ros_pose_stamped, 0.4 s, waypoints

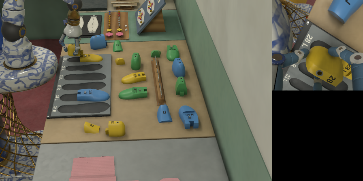R 298 120 69, -16 -1 -99, 99 2 -16, 45, tips 0 -28 145, 28 17 146, -27 16 146. Base. Camera 581 -1761 1078, 2 83 -56, 100 -3 -2
pose: {position: {x: 0.2980, y: 0.1200, z: 0.0687}, orientation: {x: -0.698, y: -0.712, z: 0.060, w: 0.051}}
gripper: {position: 0.0450}
thumb: {thumb_x: 0.0000, thumb_y: -0.0276, thumb_z: 0.1450}
index: {index_x: 0.0279, index_y: 0.0165, index_z: 0.1461}
middle: {middle_x: -0.0270, middle_y: 0.0160, middle_z: 0.1458}
base: {forward: 0.0000, left: 0.0000, turn_left: 0.000}

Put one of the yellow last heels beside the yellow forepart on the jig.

pose: {position: {x: 0.2957, y: 0.1186, z: 0.0656}, orientation: {x: -0.700, y: -0.711, z: 0.048, w: 0.048}}
gripper: {position: 0.0302}
thumb: {thumb_x: 0.0000, thumb_y: -0.0202, thumb_z: 0.1426}
index: {index_x: 0.0077, index_y: 0.0094, index_z: 0.1381}
middle: {middle_x: -0.0074, middle_y: 0.0104, middle_z: 0.1380}
base: {forward: 0.0002, left: 0.0001, turn_left: 0.000}
